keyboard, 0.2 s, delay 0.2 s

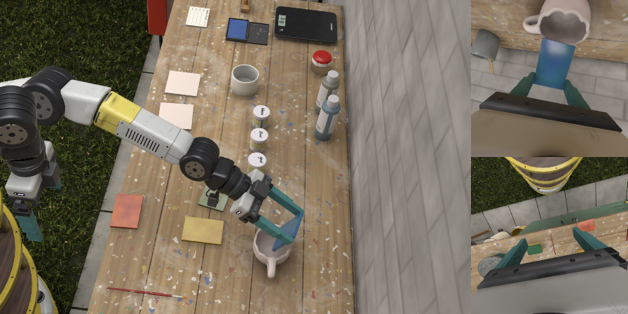R -301 916 584, 0 100 0, 10 0 100, 110. L 208 1059 658, 83 47 -31, 35 0 94, 69. Camera 1211, 6 78 62, 100 -7 0

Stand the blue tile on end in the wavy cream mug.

L> d1 f18 w1 i1 j2 x10
